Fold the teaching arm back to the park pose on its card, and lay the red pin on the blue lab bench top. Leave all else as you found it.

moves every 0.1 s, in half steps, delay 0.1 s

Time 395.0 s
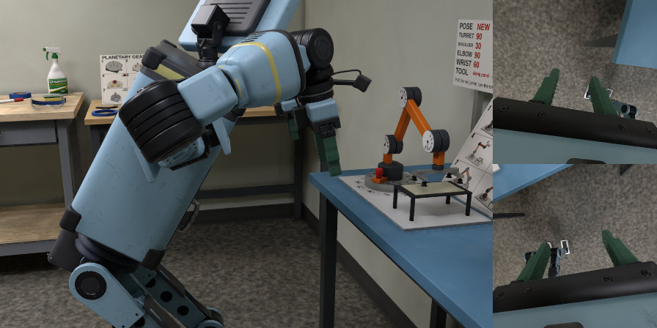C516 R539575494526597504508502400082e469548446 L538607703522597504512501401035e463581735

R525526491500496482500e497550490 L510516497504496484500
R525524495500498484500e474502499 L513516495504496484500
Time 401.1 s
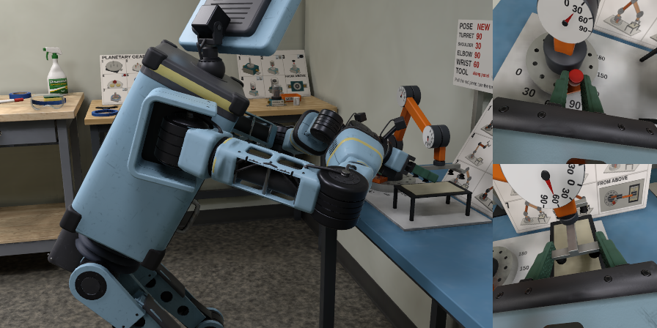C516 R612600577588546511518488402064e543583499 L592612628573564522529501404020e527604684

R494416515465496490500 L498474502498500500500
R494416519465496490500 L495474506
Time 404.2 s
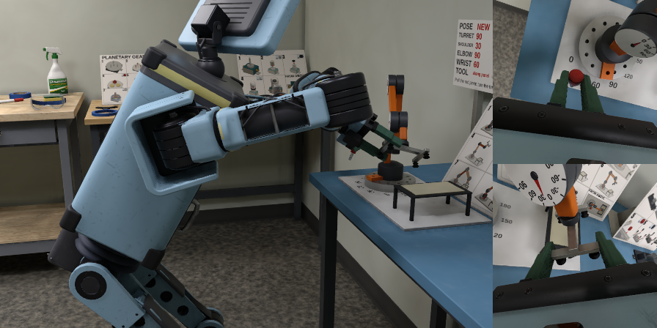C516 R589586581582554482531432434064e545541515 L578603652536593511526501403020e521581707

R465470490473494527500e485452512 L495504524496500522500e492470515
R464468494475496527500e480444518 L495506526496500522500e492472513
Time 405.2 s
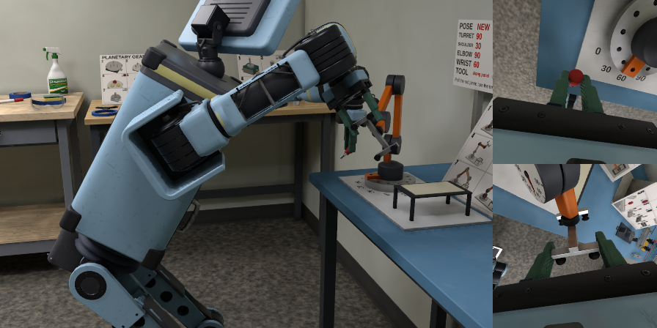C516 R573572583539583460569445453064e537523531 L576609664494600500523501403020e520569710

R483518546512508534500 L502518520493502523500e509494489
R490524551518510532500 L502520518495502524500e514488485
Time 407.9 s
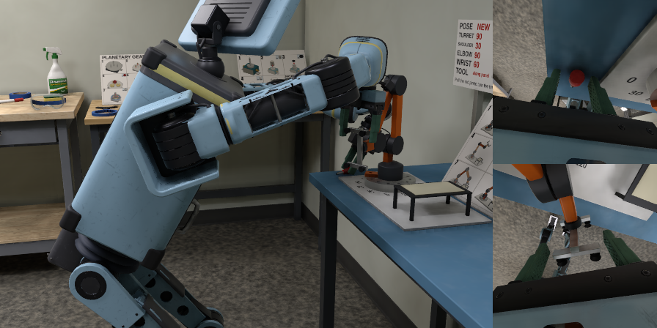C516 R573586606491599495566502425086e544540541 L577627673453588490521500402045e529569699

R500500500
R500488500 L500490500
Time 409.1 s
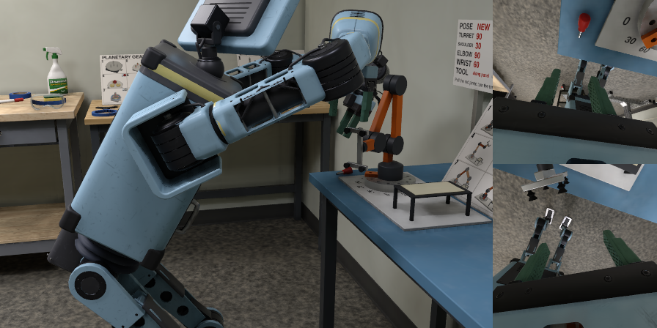C516 R563568588491599495566502425086e541531520 L572598672453588490521500402045e525547702

hold
hold
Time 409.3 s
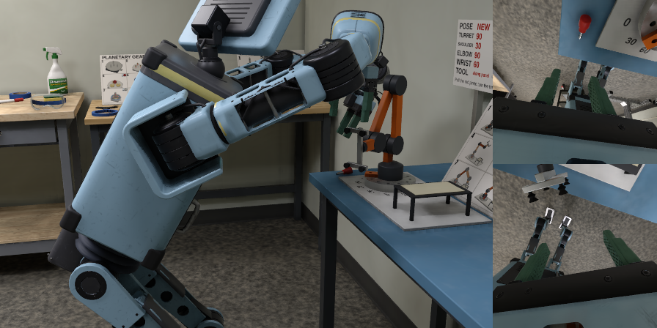C516 R563568588491599495566502425086e541531520 L572597672453588490521500402045e525547702

R500500500 L500500496
R500500500 L502500496
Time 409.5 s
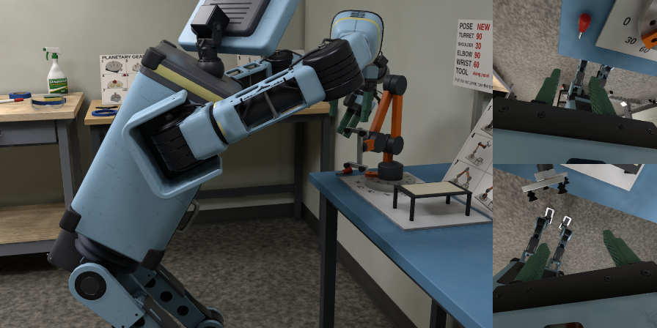C516 R563568588491599495566502425086e541531520 L572597672453588490521500402045e525547701

hold
hold
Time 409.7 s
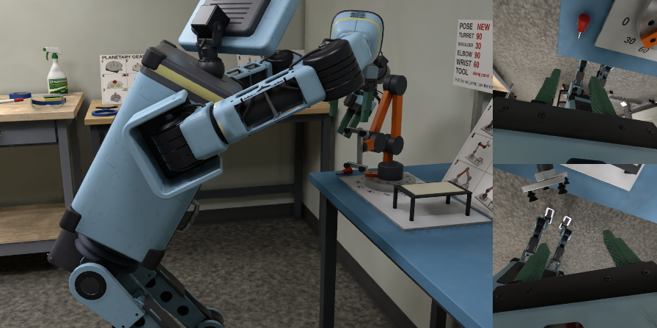C516 R563568587491599495566502425086e541531520 L572597672453588490521500402045e525547701

hold
hold
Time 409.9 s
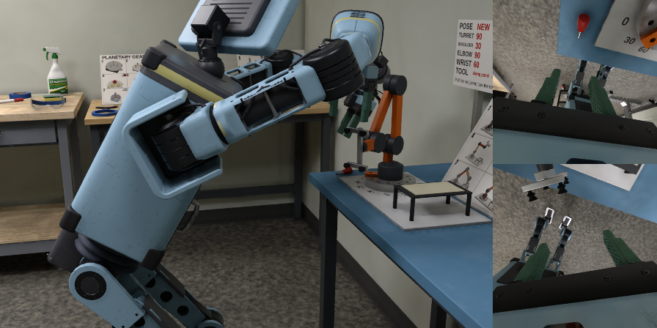C516 R563568587491599495566502425086e541531520 L572597672453588490521500402045e525547701

hold
hold
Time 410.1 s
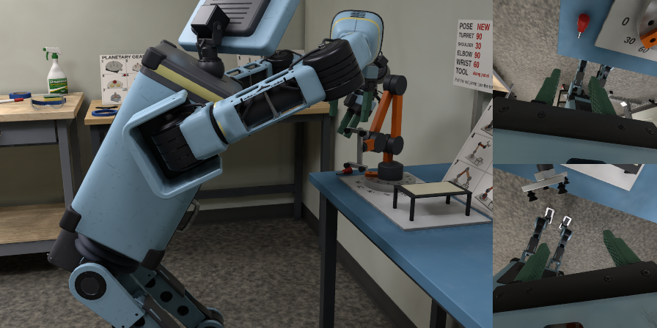C516 R563568587491599495566502425086e541531520 L572597672453588490521500402045e525547701

hold
hold
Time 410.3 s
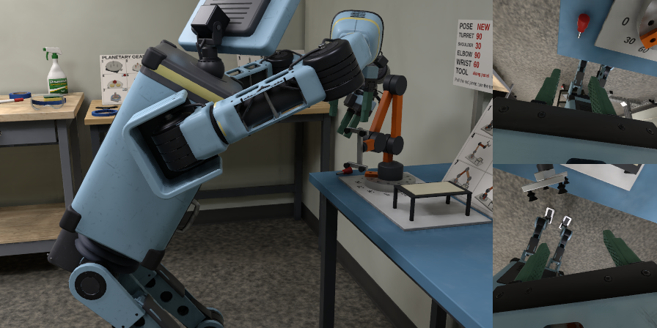C516 R563568587491599495566502425086e541531520 L572597672453588490521500402045e525547701

hold
hold
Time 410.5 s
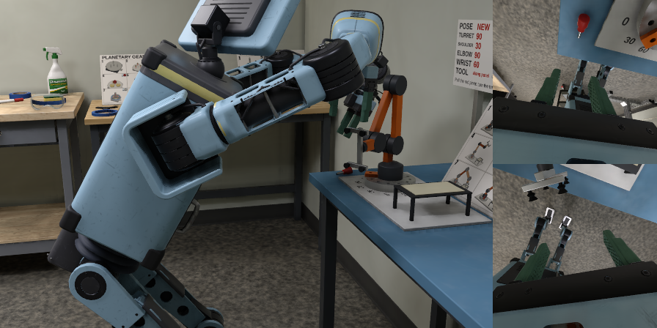C516 R563568587491599495566502425086e541531520 L572597672453588490521500402045e525547701

done
